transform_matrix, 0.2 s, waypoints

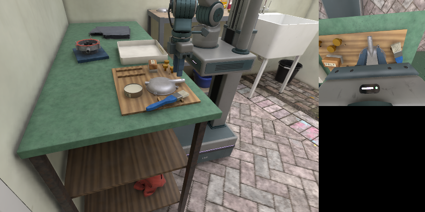R 339 328 895, 0 0 -100, -7 100 0, 28. Base. Camera 577 917 1195, -22 -77 -60, -97 25 3
matrix: -0.998 -0.067 0.003 0.339 -0.067 0.998 0.003 0.328 -0.003 0.003 -1.000 0.895; gripper: 0.028
base: 0.000 0.000 0.000

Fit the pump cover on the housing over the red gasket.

matrix: -0.997 -0.075 0.003 0.337 -0.075 0.997 0.003 0.328 -0.003 0.002 -1.000 0.895
